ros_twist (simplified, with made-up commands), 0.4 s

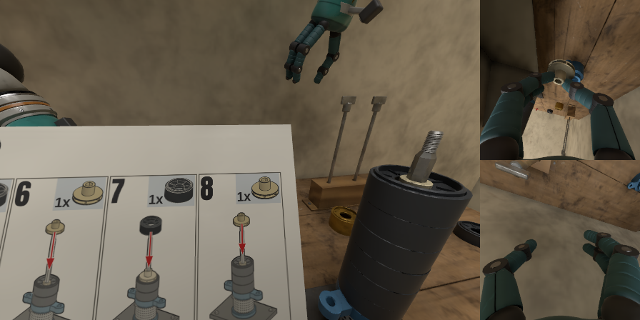R 582 -244 335, 35 15 -92, -37 93 1, 73, tips 0 -46 145, 12 44 147, -12 44 147. L 445 163 123, -15 -48 -86, 98 1 -18, 18, tips 0 11 145, 12 -15 144, -12 -33 146. Base. Head -10 20. Camera 191 -16 280, 92 -16 -35, -17 -99 0

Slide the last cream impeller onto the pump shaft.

right_twist: {linear: {x: 0.000, y: 0.000, z: 0.000}, angular: {x: 0.00, y: 0.00, z: 0.00}}
right_gripper: {position: 0.073}
right_thumb: {thumb_x: 0.000, thumb_y: 0.000, thumb_z: 0.000}
right_index: {index_x: 0.000, index_y: 0.000, index_z: 0.000}
right_middle: {middle_x: 0.000, middle_y: 0.000, middle_z: 0.000}
left_twist: {linear: {x: -0.053, y: -0.147, z: 0.187}, angular: {x: -0.01, y: 0.00, z: 0.28}}
left_gripper: {position: 0.002}
left_thumb: {thumb_x: 0.000, thumb_y: 0.000, thumb_z: 0.000}
left_index: {index_x: 0.000, index_y: 0.000, index_z: 0.000}
left_middle: {middle_x: 0.000, middle_y: 0.000, middle_z: 0.000}
cmd_vel: {linear: {x: 0.000, y: 0.000}, angular: {z: 0.000}}
head: {pan: 0.00, tilt: 0.00}
